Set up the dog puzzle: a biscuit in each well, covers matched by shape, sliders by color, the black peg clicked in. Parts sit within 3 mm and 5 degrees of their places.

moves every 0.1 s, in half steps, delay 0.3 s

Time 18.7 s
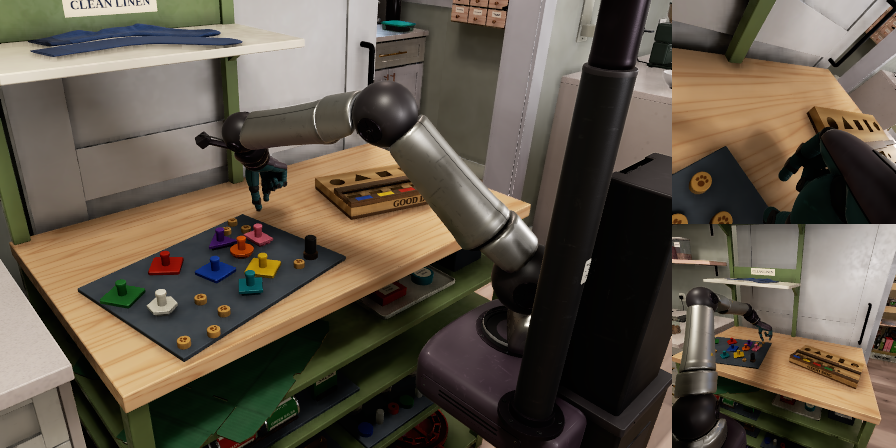C527 R465636551501600505526495596017t515524625i515569626m506544574r490540566l479539559e525560465

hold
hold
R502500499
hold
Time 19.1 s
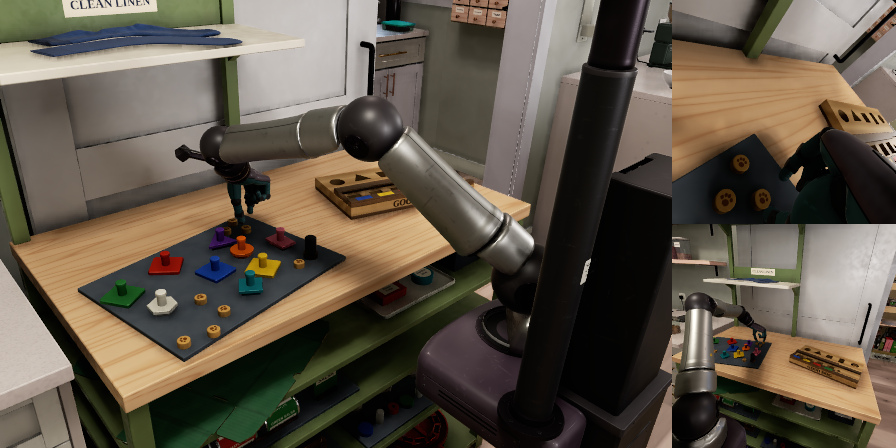C527 R456641543502600505528495596017t515524625i515569626m506544574r490540566l479539559e519565463

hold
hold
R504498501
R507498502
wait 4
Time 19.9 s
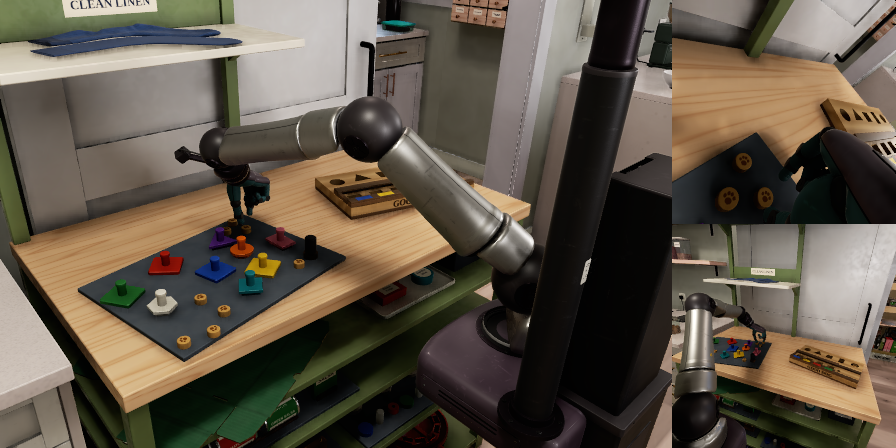C527 R456641543501600505528495596017t515524625i515569626m506544574r490540566l479539559e519565463

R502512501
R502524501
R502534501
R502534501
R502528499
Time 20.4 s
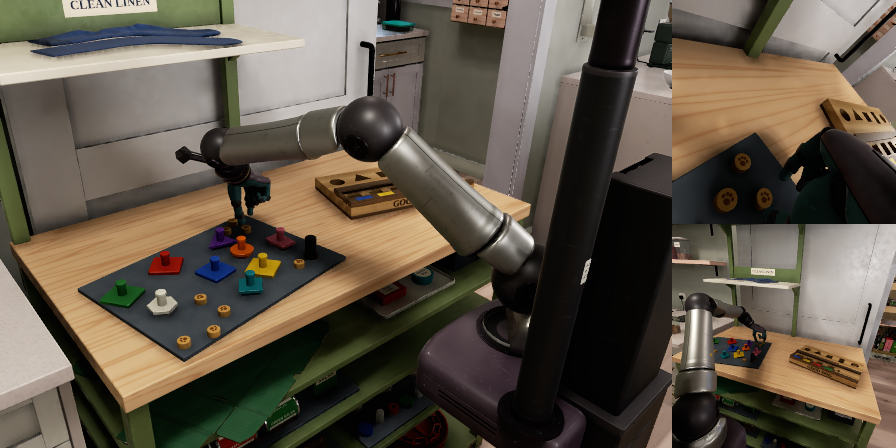C527 R456642544501600505528495596017t515524625i515569626m506544574r490540566l479539559e519565463

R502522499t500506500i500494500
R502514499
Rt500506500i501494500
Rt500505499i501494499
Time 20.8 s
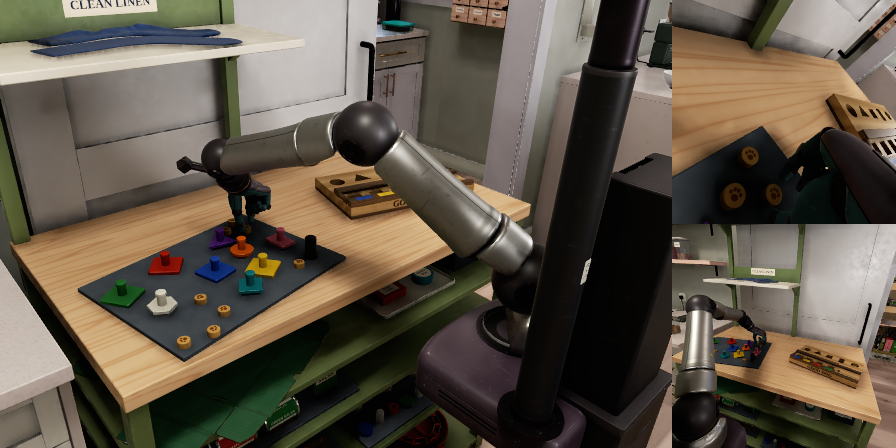C527 R456647544502600505528495596017t515524625i515569626m506544574r490540566l479539559e518567463

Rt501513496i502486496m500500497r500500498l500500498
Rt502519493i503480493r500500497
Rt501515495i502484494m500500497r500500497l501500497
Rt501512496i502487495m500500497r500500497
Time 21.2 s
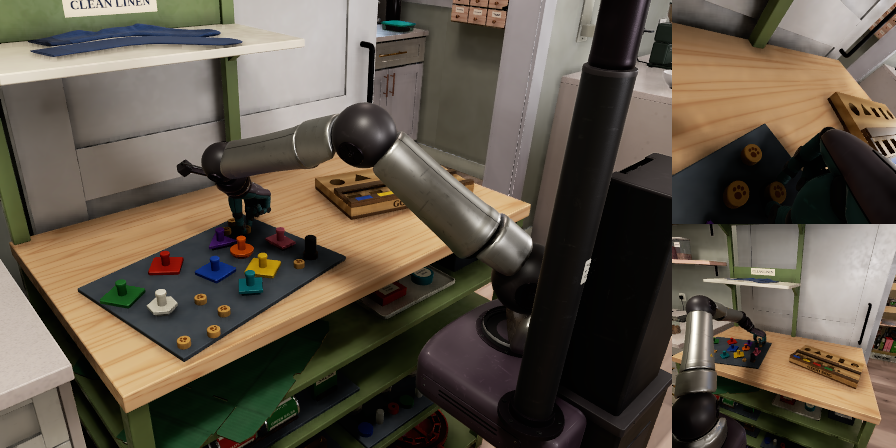C527 R456649544501600505528495596008t515530625i516563626m506544574r490540566l479539559e517568463

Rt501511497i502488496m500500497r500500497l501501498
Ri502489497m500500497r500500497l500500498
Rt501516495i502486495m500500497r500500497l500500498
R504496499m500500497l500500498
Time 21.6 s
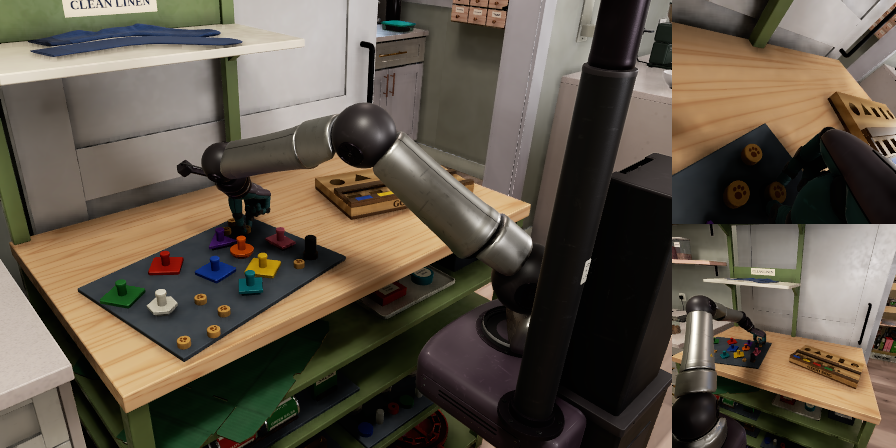C527 R456649544501600505528495596007t515531624i515562625m506544571r490540562l479539556e517568463

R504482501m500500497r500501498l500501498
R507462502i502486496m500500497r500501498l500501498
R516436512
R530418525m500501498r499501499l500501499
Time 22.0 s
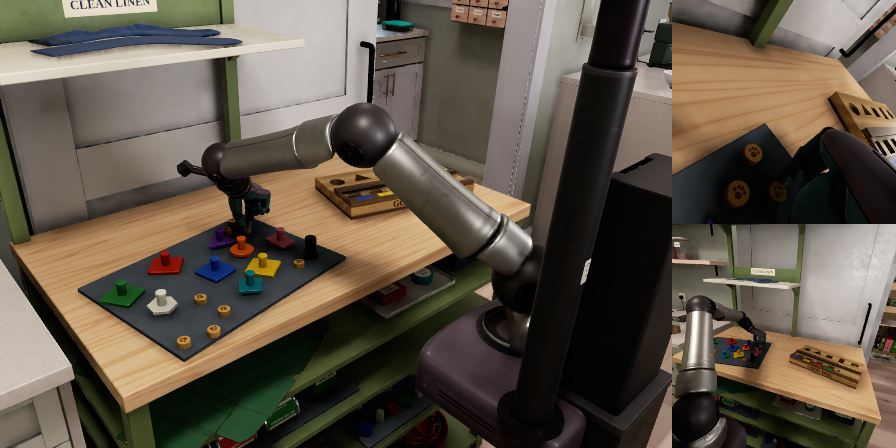C527 R456649544501600505528495596007t515531624i515562625m506544567r490540559l479540554e517568463

R555420546t502514496l500501499
R580432566t502512497i502488496r500501499
R601456583t502511497i502489496r500502499
R612476592t501509498i502491497
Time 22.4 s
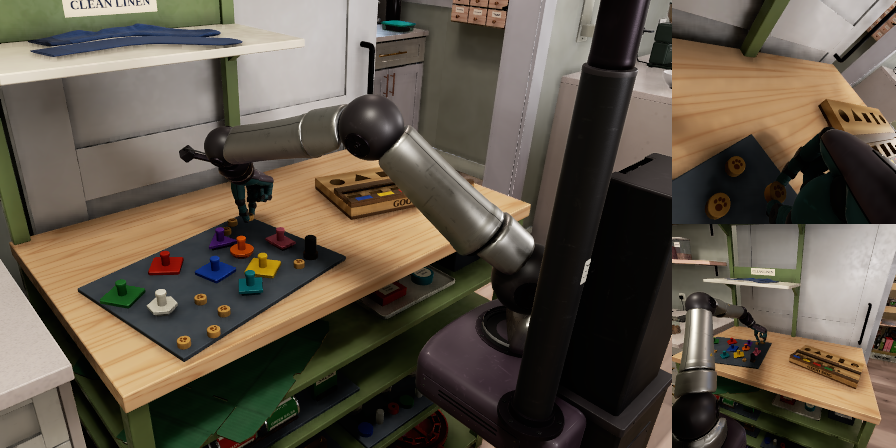C527 R459640546501600505528495596007t515531624i515562625m507545563r490541557l478541552e520565464

R615490595i501492498
R616496597t500511497i501490497
R616496597t501512497i501489497
R618498597t501510497
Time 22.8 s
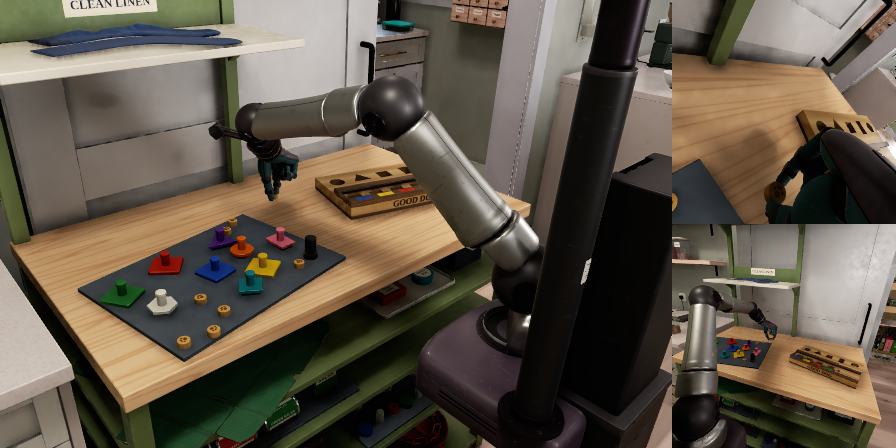C527 R473633558501600505528495596008t516531624i516562625m507545563r490543556l478542551e527558467

R617498595i501490497
R617498595t501508498i501491497
R618498597i501492498
R618498597
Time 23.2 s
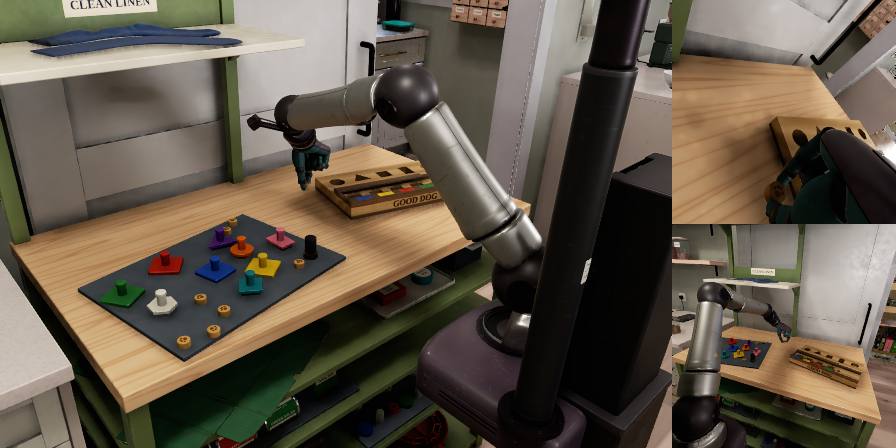C527 R491633574501600505528495596008t515531624i515562625m507545563r490543556l478542551e533555474

R618498597500502500500t501509498i502491498
R618498597
R616498597t501507498i501492497e547512570
R616500597t500506499i500493498
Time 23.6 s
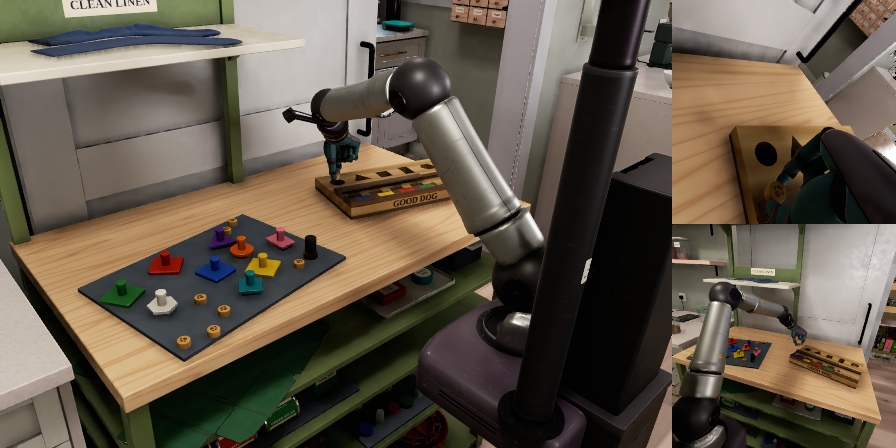C527 R509633589501600505528495596008t515531624i515563626m507545563r490543556l478542551e539554482

R618498597t500505499i500495499m500499502r500499501l500500501
R617498595t501508498i501493498r500499502
R617500595t501507498
R615500594t501505498i501495498l501499501
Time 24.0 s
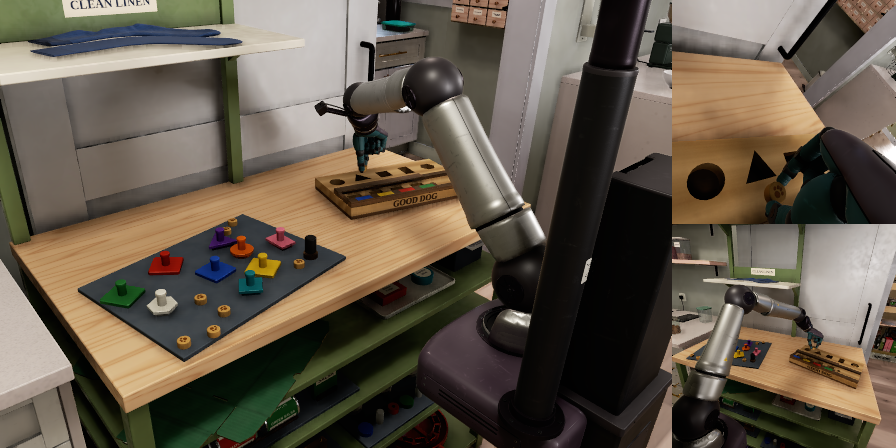C527 R527633604502600504529495596009t515530625i515562625m507545563r490543556l478542551e546556492

R607504588i501495499m500500501r500500501l501499501
R594510579t500508498i501492498
R571518556t501513496i502487496
R546524537t502518495i503482494m500501499r500501499l500501499
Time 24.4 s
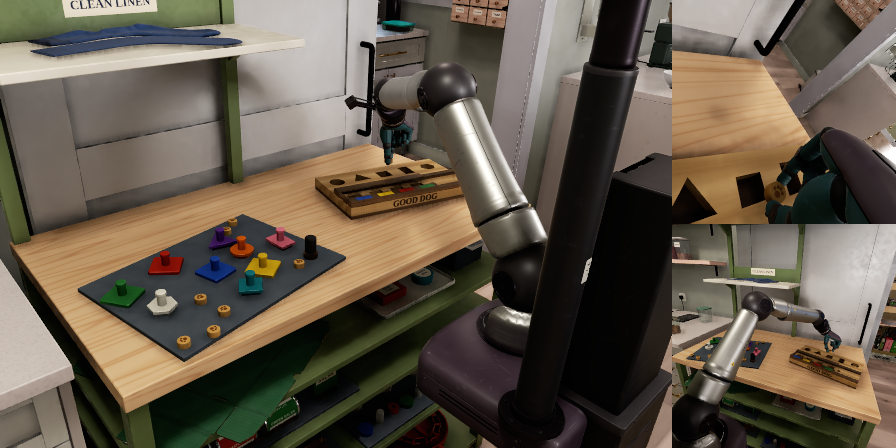C527 R545633619502600504529495596008t516530624i515563625m507544565r490542558l478541552e554560503

R524520518t502517495i503483494r500501498
Rm500501498
R504504501t501514496i502485495l500500499
Rt501513496i502486495
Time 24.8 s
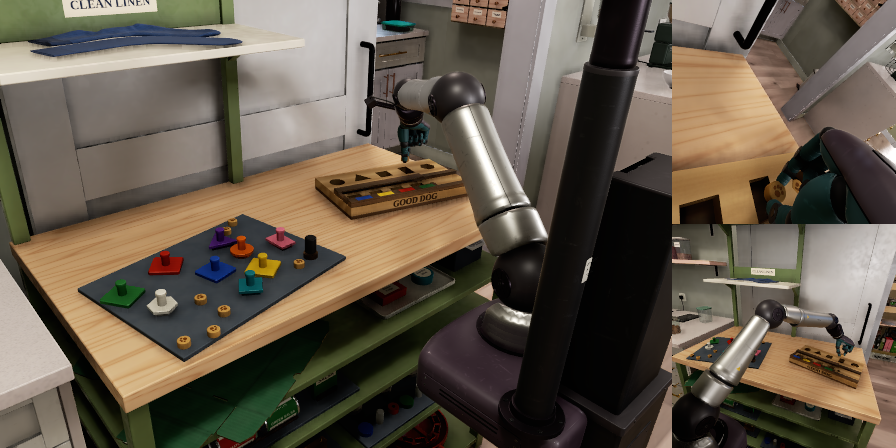C527 R556636628502600504529496596007t516532624i516562625m507545565r490542558l478541552e561566512

Rt501512497i502487496r499500499
Rt501511497i502488497
Ri501489497
Rt501510497i501490497
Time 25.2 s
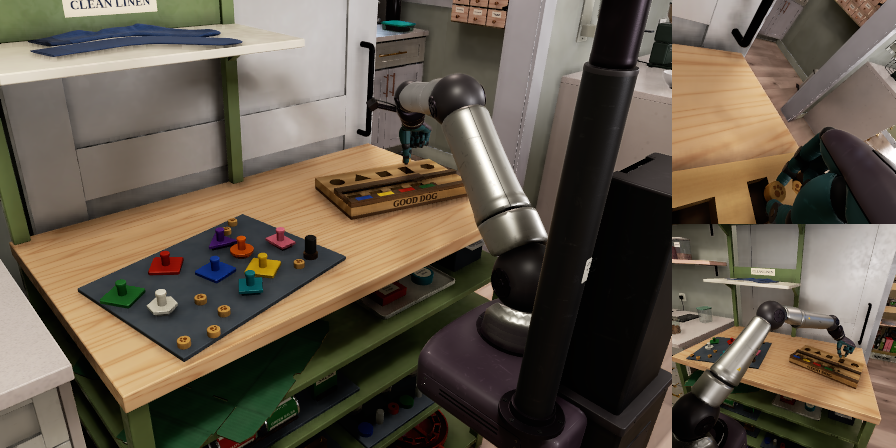C527 R556637629502600504529495596007t516531624i516562625m507545563r490543557l478541551e561567513

R499498496t501508498i501492497
Rt501507498i501493498
Rt501506498i501494498m500500501r500500501
R499498496t500509498i501491498
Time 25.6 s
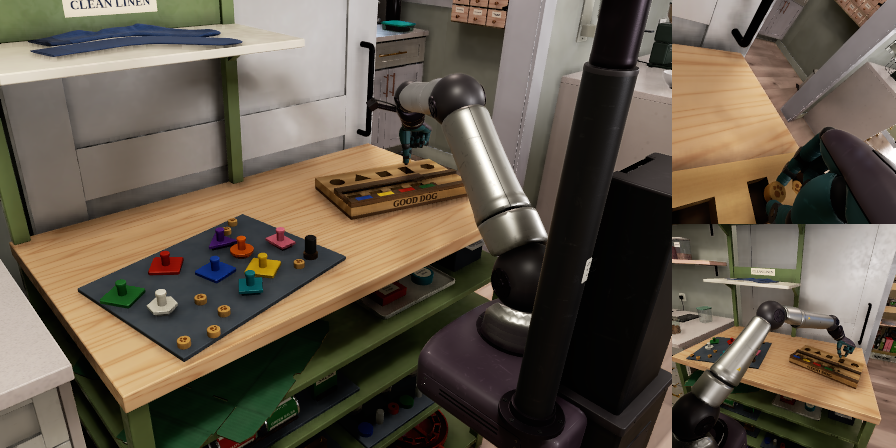C527 R556637629502600505529495596008t516531624i515562625m507545563r489543556l478541551e561567513

R499498498t501511497i502489497
Rt501514496i502486496m500500499r500501499
Rt501512497i502487496
Rt501510497i502489496
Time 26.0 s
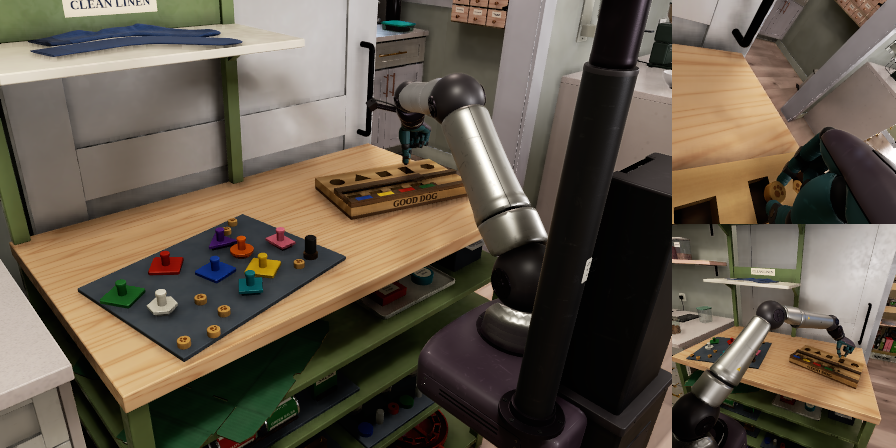C527 R556637629502600505529495596008t516531624i515563625m507545564r490543557l478541551e561567513

R501504498t501509498i502491497
R501516498t500508498i501492498
R501524498t501510497i501491497
R501528498t501511497i501489497
